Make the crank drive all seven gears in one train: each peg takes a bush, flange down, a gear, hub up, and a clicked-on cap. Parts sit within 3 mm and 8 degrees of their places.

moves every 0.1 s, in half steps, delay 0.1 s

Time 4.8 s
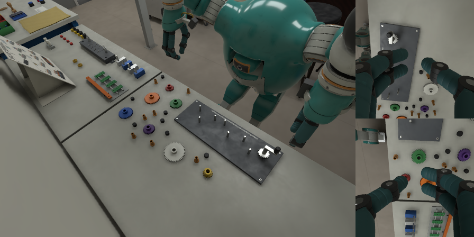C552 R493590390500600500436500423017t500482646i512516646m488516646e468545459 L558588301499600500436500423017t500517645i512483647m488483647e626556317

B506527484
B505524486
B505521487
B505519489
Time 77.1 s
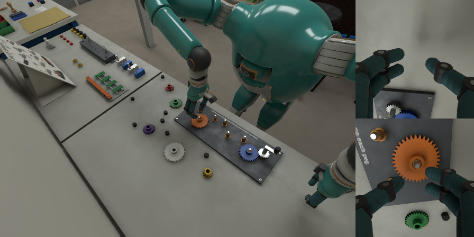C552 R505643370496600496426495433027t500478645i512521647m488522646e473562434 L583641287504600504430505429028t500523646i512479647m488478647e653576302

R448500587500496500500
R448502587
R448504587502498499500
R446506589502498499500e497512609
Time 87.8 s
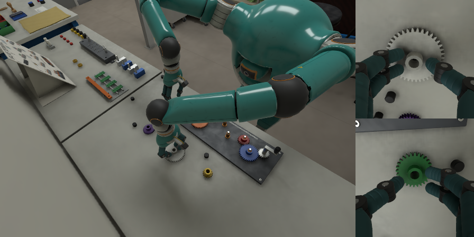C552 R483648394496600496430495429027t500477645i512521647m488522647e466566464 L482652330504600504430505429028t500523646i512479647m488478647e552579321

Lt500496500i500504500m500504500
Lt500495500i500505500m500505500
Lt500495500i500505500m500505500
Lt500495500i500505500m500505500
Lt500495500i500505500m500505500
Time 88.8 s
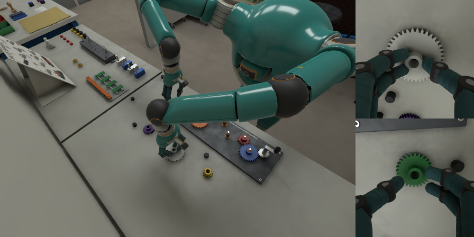C552 R483648394496600496430495429027t500477645i512521647m488522647e466566464 L482652330504600504430505429015t500517646i512485647m488485647e552579321

L500498500
L501486502i500505498
L507470502
L529456507
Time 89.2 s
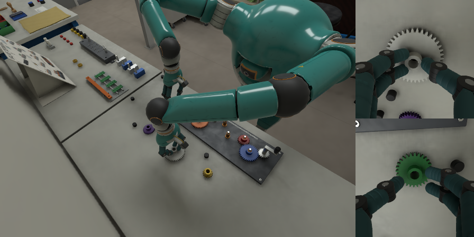C552 R483648394496600496430495429027t500477645i512521647m488522647e466566464 L483650330504600504430505429014t500516646i512485647m488485647e552578321

L556450514t500493497m500505498
L578456519500498500500
L589470520t500492497i500506498m500506498
L593480522502498499500t500492497e570454465
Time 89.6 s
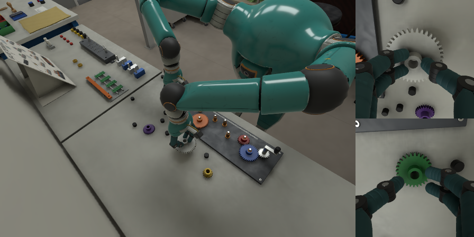C552 R483648394496600496430495429027t500477645i512521647m488522647e466566464 L496640333503600503431505428014t500516645i512485646m488485646e562569315

L594486523502498499500
L597490523502498499500
L597494523502498499500
L592498523
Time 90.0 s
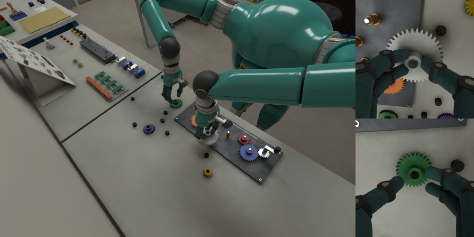C552 R483648394496600496430495429027t500477645i512521647m488522647e466566464 L519638339503600504432504427014t500516645i512485646m488485646e582559306

L583502519500498497500
L561506514
L540508511
L518506503
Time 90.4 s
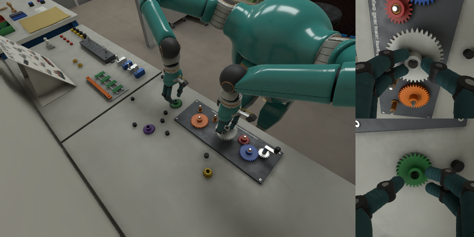C552 R483648394496600496430495429027t500477645i512521647m488522647e466566464 L532639343503600504432505426014t500516645i512485646m488485646e590558303

L506502501
hold
hold
R500516500 L500508500500498500500
R500528500 L500516500
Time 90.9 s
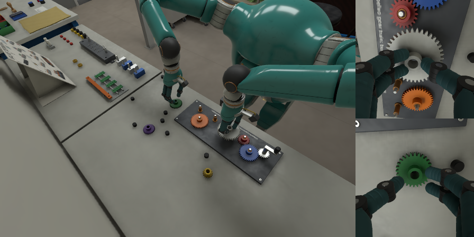C552 R483648394496600496430494429027t500477645i512521647m488522647e466567464 L534639343504600504433505426014t500516645i512485646m488485646e591558303

R500526500 L500516500500498500500
R500516500 L500514500
L500514500
R500502500 L500512500e496500501
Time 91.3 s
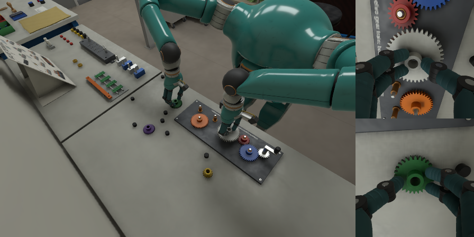C552 R483653394496600496430495429027t500477645i512521647m488522647e465568463 L534642343504600504434505425014t500516645i512485646m488485646e590559302

L500512500e497496503
L500516500
L500516500
L500514500
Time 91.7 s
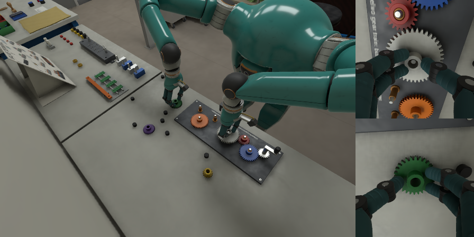C552 R483653394496600496430495429027t500477645i512521647m488522647e465568463 L534646343504600504434505425014t500516645i512485646m488485646e589560303

L500512500
L501512502
hold
hold
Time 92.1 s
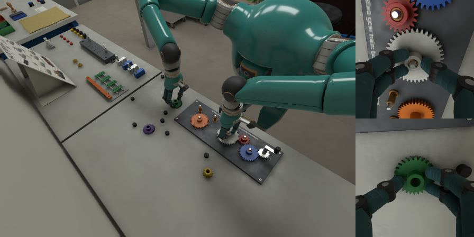C552 R483653394496600496430495429027t500477645i512521647m488522647e465568463 L534649343504600504434505425014t500516645i512485646m488485646e588561302

hold
Rt500504500i500495500m500495500 Lt500496499i500503499m500503499
Lt500499500i500501500m500501500
Rt500504500i500495500m500495500 Lt500501500i500498500m500498500
Rt500504500i500495500m500495500 Lt500503500i500497500m500497500
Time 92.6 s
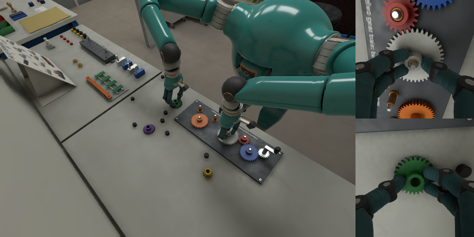C552 R483653394496600496430495429021t500480645i512518647m488518647e465568463 L534649343504600504434505425015t500517646i512485647m488485647e588561302

Rt500504500i500495500m500495500 Lt500504500i500496500m500496500
Rt500499500i500498500m500495500 Lt500505500i500495500m500496500
Rt500503499i500498499m500498499 Lt500503500
Rt500507497i500496498m500497498 Li500498500m500498500
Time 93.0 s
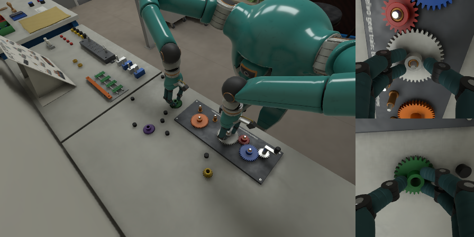C552 R483653394496600496430495429016t500482646i512515647m488515647e465568463 L534649343504600504434505425023t500521646i512481647m488481647e588561302

hold
Ri500496499m500496499
R500492500i500495498 L499492498
R502478499 L499476498
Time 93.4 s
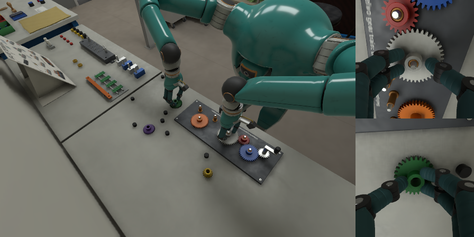C552 R483653394496600496430495429015t500483645i512515647m488515646e465568463 L534649343504600504434505425026t500522646i512479647m488479647e588561302

R512460493 L493460488500504500500
R530444480 L479452468500508500500
R549442465e515464459 L463462445500514500500
R565454454502502499500e519464438 L450482424500518500500
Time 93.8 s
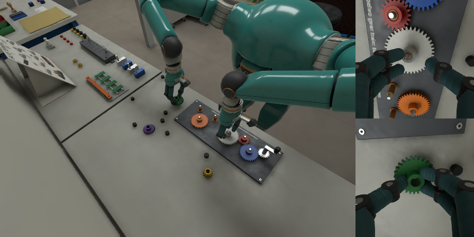C552 R486645392496600496430494429014t500483645i512515646m488515647e466565462 L532641340504600504431505427026t500522646i512479647m488479647e590559302

R573468447e521470425 L446498415500520500500
R576478445500502500500 L444508414500520500500
R579486445 L445516418498520501500
R582494445500502500500 L449526423498520501500
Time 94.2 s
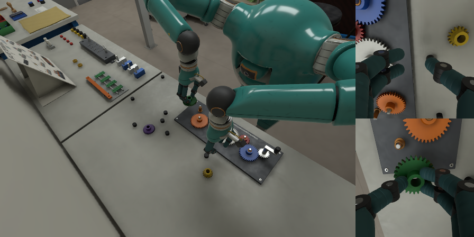C552 R501637381496600496429495430014t500483645i512515646m488515647e471558447 L521639322505600504422506438026t500522646i512479647m488479647e587564301

R579500445500502500500 L459532438498518501500e468526503
R576508448 L475534464498512501500
R561514457 L489526483498508501500
R540518473499502498500e524504457
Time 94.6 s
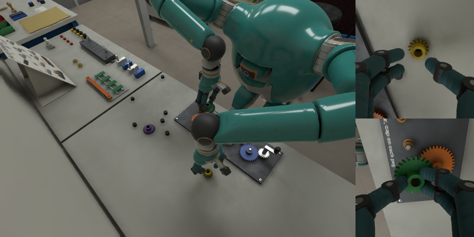C552 R519637369496600497428495431014t500483645i512515646m488515647e479556428 L512645309505600503415506448026t500522646i512479647m488479647e581570302

R520514486e515500477 L500502500
R507506496
R502502499
L500502500
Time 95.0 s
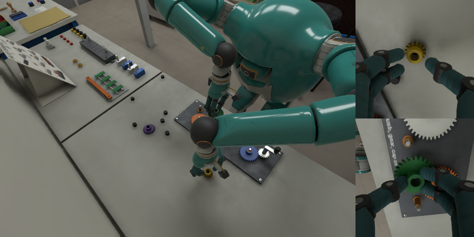C552 R524640365496600496427495431014t500483645i512515646m488515647e482557421 L512647308505600502414505450026t500522646i512479647m488479647e581570302

hold
R498504501 L500508500
R497512500500498500500 L500522500
R497518500500496500500 L500526500
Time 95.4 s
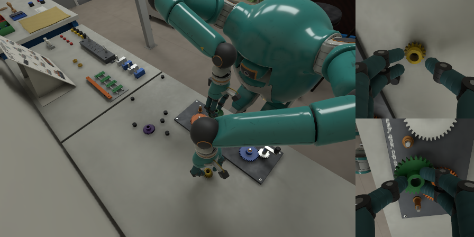C552 R524640365497600496427495431014t500483645i512515646m488515647e482557421 L512648308505600502414505450026t500522646i512479647m488479647e580571301

R499516498t500505499m500495498 L500520500
R500514500 L501510502
R500512500 L501504502
R500512500
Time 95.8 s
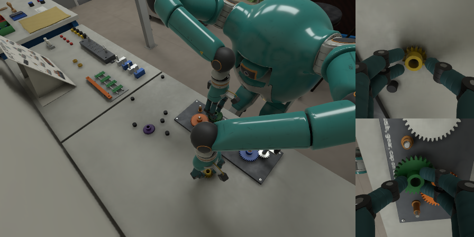C552 R524644365497600496429495430014t500483645i512514646m488514646e482559420 L512652308505600502414505450026t500522646i512479647m488479647e580573301

R500516500
R500516500
R500514500
R500514500
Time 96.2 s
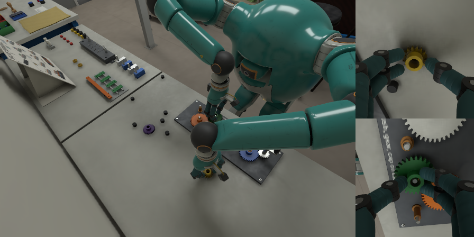C552 R524647365497600496429495430014t500483645i512514646m488514646e481561419 L512652308505600502414505450026t500522646i512479647m488479647e580573301

R500514500
R500510500
hold
hold
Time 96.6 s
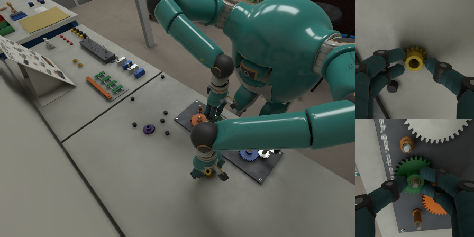C552 R524650365497600496429495430014t500483645i512514646m488514646e481562418 L512652309505600502414505450026t500522646i512479647m488479647e580573301

Rt500505498i500497499m500497499 Lt500495500i500504500m500504500
Rt500502500i500499500m500499500 Lt500494500i500505500m500505500
Rt500499500i500501500m500501500 Lt500494500i500505500m500505500
Rt500498500i500502500m500502500 Lt500494500i500505500m500505500
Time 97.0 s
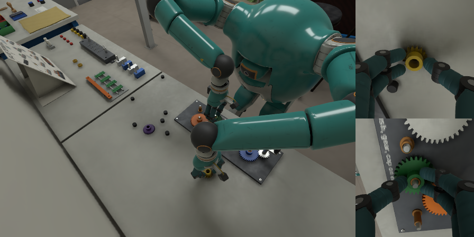C552 R524650365497600496429495430015t500483645i512515646m488514647e481562418 L512652309505600502414505450020t500519646i512481647m488482647e580573301

Rt500496500i500503500m500503500 Lt500499500i500502500m500505500
Rt500495500i500504500m500504500 Lt500497499i500502499m500502499
Lt500494497i500504498m500503498
Rt500498500 Lt500490496i500506498m500505498
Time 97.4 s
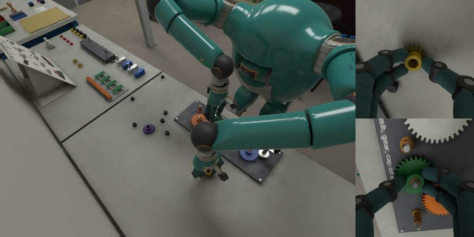C552 R524650365497600496429495430023t500478646i512518646m488518647e481562418 L512652309505600502414505450016t500517646i512484647m488484647e580573301

R500496500 Li500507498m500506498
R500482500i500501500 Lm500507498
R494468499t500501500i500501500m500502500
R467458498i500501500
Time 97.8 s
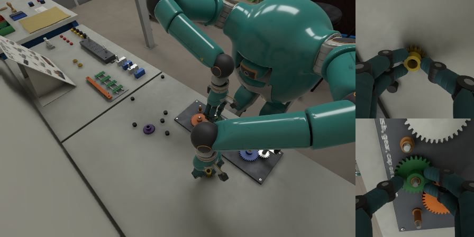C552 R524647365497600496429495430026t500477646i512520647m488519647e481561420 L512652308505600502414505450014t500515645i512484647m488484647e580573301

R438458497i500501500e483484542 L500498500
R412470495i500501500 L498486501
R398486493 L502470506
R390496492 L512456527
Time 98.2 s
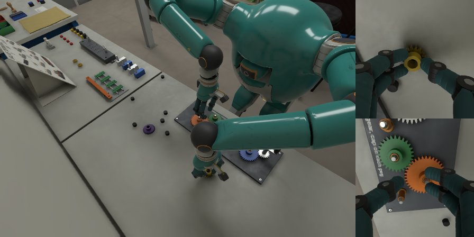C552 R512640364497600496429495430026t500478646i512521647m488521647e477559427 L512651309505600502414505450014t500515645i512484647m488484647e580573301

R390500492500498500500 L522450552
R390502492e480518527 L531458573e521460506
R390506492e486518517 L538470583e516464507
R391510491e486522511 L540480586502498499500e512472508
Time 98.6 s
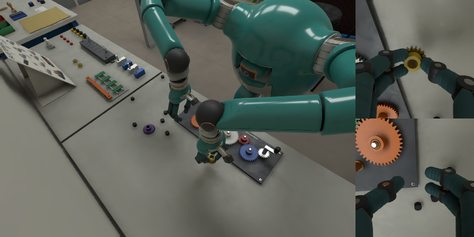C552 R487640363497600496429495429026t500478646i512521647m488521647e471564435 L516641319504600502414505450014t500515645i512484647m488484647e584566302

R394514491 L539486587e505478509
R397520492500498503500 L537490589e499478511
R406526492 L538494590e491478515
R434530495 L539498587e487482516
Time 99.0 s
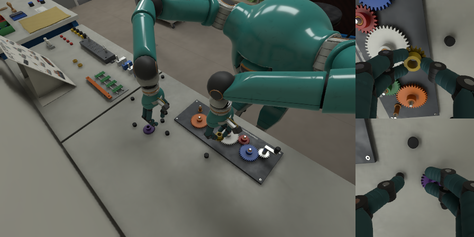C552 R464643361497600497430495429026t500478646i512521647m488521647e469570436 L525638338504600502414505449014t500515645i512484647m488484647e585560304

R462528498498500501500 L537502579e484482518
R486516499 L527506558
L516508536
L507506518
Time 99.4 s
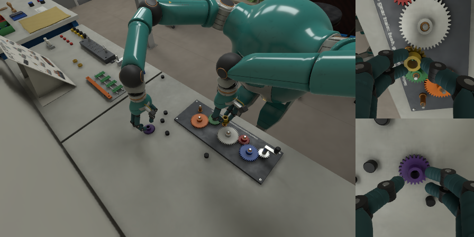C552 R454648361497600496430495429026t500478646i512521647m488521647e468575435 L532638355504600502414505449014t500515645i512484647m488484647e582556308

L502502506
R500500500
hold
R500502500 L499502498
R500516500 L499508498500496500500
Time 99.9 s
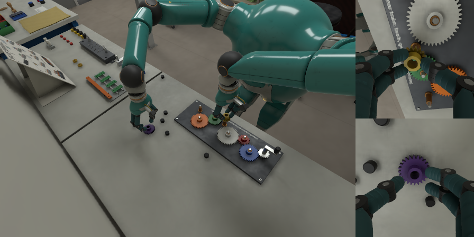C552 R454648361496600496430495429026t500478646i512521647m488521647e468575435 L533639357504600503414505449014t500515645i512484647m488484647e581556308

R500528500 L502516499500494500500
R500526500 L502518499
R500516500 L500516500
L500512500
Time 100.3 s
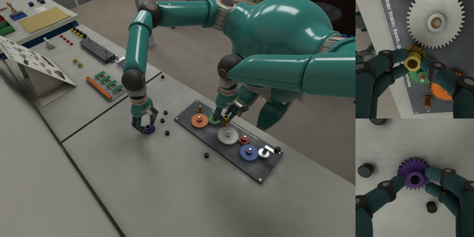C552 R454653361496600496430495429026t500478646i512521647m488521647e467577434 L533642357504600503415505447014t500515645i512484647m488484647e580557308

L500512500
L500514500
L500516500
L500516500
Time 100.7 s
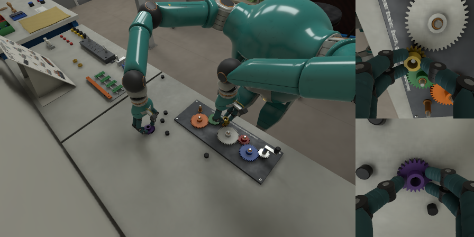C552 R454654361496600496430495429026t500478646i512521647m488521647e467577434 L533645357504600503415505447014t500515645i512484647m488484647e579559308

L501514502
L501512502
L500512500
hold
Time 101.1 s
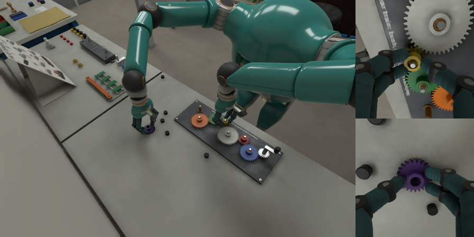C552 R454653361496600496430495429026t500478646i512521647m488521647e467577434 L533648357504600503415505447014t500515645i512484647m488485647e578560308

hold
hold
Rt500505500i500495500m500495500 Lt500496499i500503499m500503499
Lt500499500i500501500m500501500
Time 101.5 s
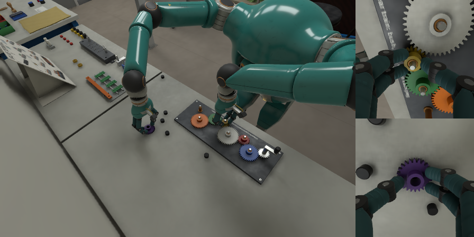C552 R454653361496600496430495429026t500478646i512521647m488521647e467577434 L533649357504600503415505447014t500515645i512484647m488485647e578560308

Rt500506500i500495500m500495500 Lt500501500i500498500m500498500
Rt500505500i500495500m500495500 Lt500503500i500497500m500497500
Rt500501500i500499500m500495500 Lt500504500i500496500m500496500
Rt500502499i500499499m500499499 Lt500506500i500495500m500495500
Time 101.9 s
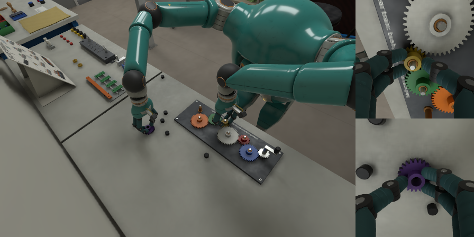C552 R454653361496600496430495429016t500483646i512516647m488515647e467577434 L533649357504600503415505447020t500519646i512481647m488481647e578560308

Rt500505498i500496499m500497499 Lt500504500i500497500m500497500
Rt500509497i500494498m500496498
Rt500508497
Rm500495498
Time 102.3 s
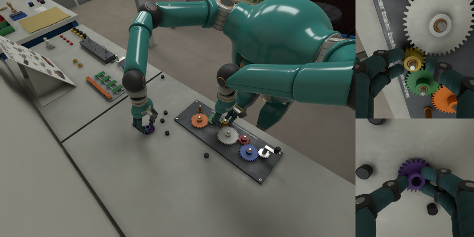C552 R454653361496600496430495429014t500484646i512516647m488515647e467577434 L533649357504600503415505447027t500522646i512478647m488479647e578560308

R502492499 L500490500
R503476500t500506498 L500470500
R522458508500498500500 L493454482500494500500
R552450519500496500500 L479448453502484499500e535482492
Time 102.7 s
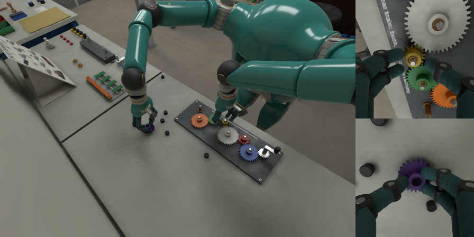C552 R455650361496600496430494429014t500484645i512516647m488515646e467576435 L533645357504600503416505446027t500523646i512478647m488479647e579559308

R576454526500496500500 L469458425502476499500
R589466530502496499500e506460526 L465478410502476499500
R595476533502496499500t500508497i500493497m500495498e508462522 L467498416500480497500
R599484535502496499500m500494498e508468516 L477510438499484498500
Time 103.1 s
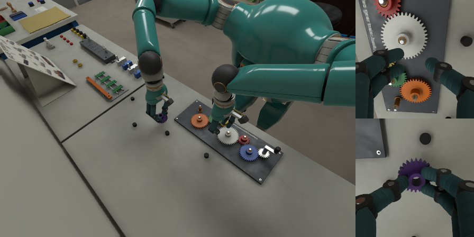C552 R472641367496600496433494426014t500484646i512516647m488515646e468568441 L526637340505600505426507433027t500523646i512478647m488479647e586558305

R599490535502496499500t500509497i500492498 L488512466500490500500
R600492534502494499500i500493498 L494504487498496501500
R598496533
R595500533500496500500e512480490
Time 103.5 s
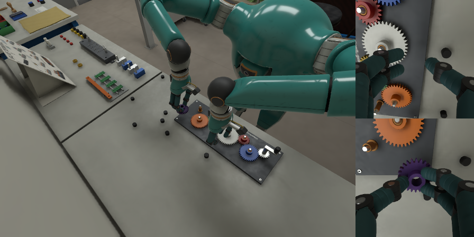C552 R494639374496600496435494424014t500485646i512516647m488514646e470562443 L524639334505600505430507429027t500523646i512478647m488479647e587560303

R580506527500496500500e514480486
R557510518502496499500
R530508511
R512504505
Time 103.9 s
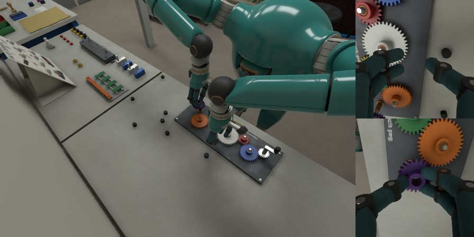C552 R509640379496600496437494422014t500485646i512516647m488514646e472558440 L524639334505600505430507429027t500523646i512478647m488479647e587560303

hold
hold
hold
R500506500499496498500
R500514500499492498500
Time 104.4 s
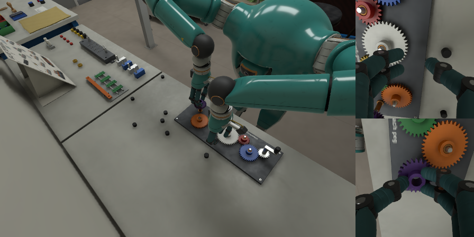C552 R510640379497600496438495422014t500485646i512516647m488514646e472558440 L524639334505600505430507429027t500523646i512478647m488479647e587560303

R500516500500494500500
R500516500
R500514500
R500512500
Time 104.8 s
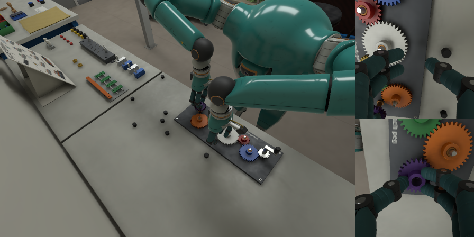C552 R510644379497600496440495420014t500485646i512516647m488514646e472561439 L524639334505600505430507429027t500523646i512478647m488479647e587560303

R501514502
R500516500
R500516500
R500514500t500507497m500495498
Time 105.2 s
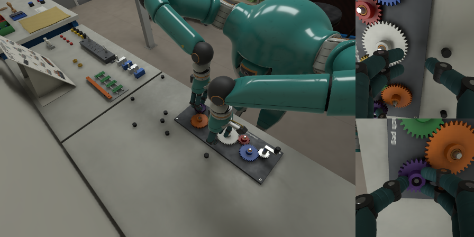C552 R510647380497600496440495420014t500485646i512516647m488514646e471562438 L524639334505600505430507429027t500523646i512478647m488479647e587560303

R500512500t500506498i500494498m500496499
R500510500
R500508500
hold
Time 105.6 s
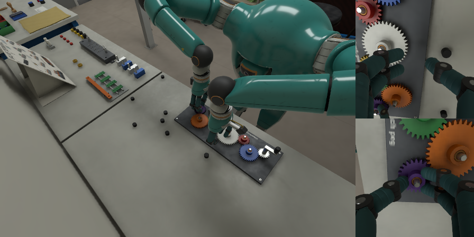C552 R510650380497600496440495420014t500484646i512516647m488515647e471564437 L524639334505600505430507429027t500523646i512478647m488479647e587560303

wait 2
Rt500503499i500497499m500498499 Lt500496499i500503499m500502499
Rt500499500i500499500m500499500 Lt500493498i500505499m500505499
R500498500t500498500i500501500m500502500 Lt500497499i500502499m500502499
Rt500497500i500503500m500503500 Lt500501500i500500501m500500501
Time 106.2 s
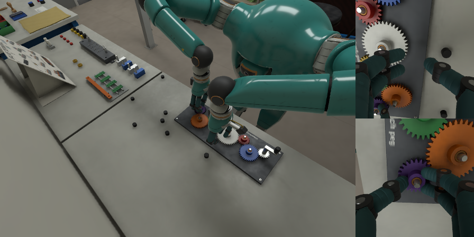C552 R510650380497600496440495420016t500483646i512516647m488515647e471564437 L524639334505600505430507429020t500518645i512481646m488481646e587560303

Rt500497500i500504500m500504500 Lt500503501i500499501m500499501
Rt500495500i500505500m500505500
Ri500503500
hold
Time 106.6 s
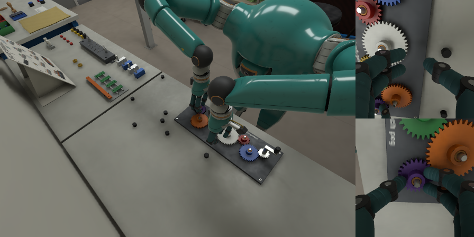C552 R510650380497600496440495420023t500479646i512520647m488519647e471564437 L524639334505600505430507429023t500520645i512480647m488480647e587560303

hold
hold
R500492500 L490500503
R500478500 L475496510
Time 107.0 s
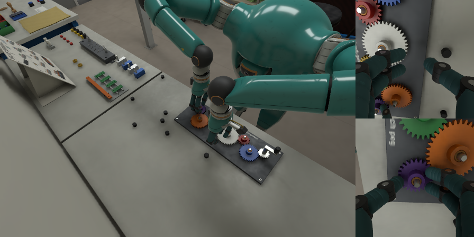C552 R510649380497600496440495420028t500477646i512522647m488521647e471564437 L524639334505600505430507429023t500520646i512480647m488480647e587560303

R492468512e502478524 L451496520
R474464534500502500500 L423498530
R457472558500504500500 L404504535
R446488576500504500500 L398506537
